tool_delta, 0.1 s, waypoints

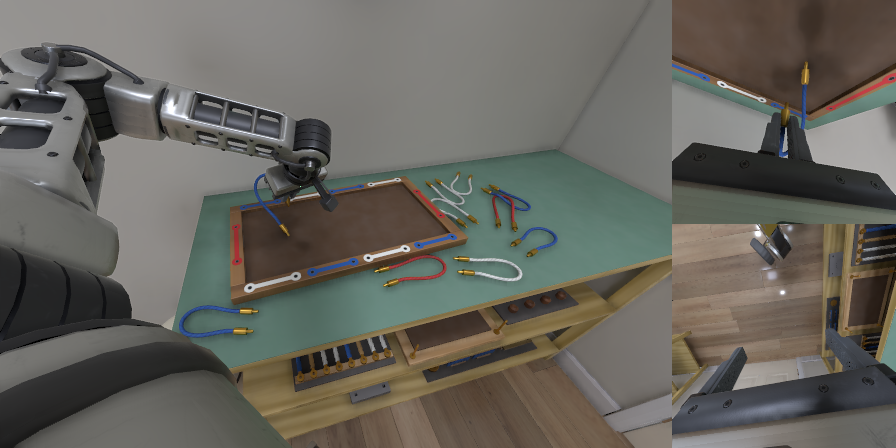R 387 246 -41, 0 100 0, -34 0 94, 110. L -111 332 480, -35 80 50, -82 0 -58, 11. Base. Head 35 41. Camera 1299, 0 66 75, 100 0 0

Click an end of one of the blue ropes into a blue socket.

R500500500500500499500 L465490554500494500489 B500500500 E498500
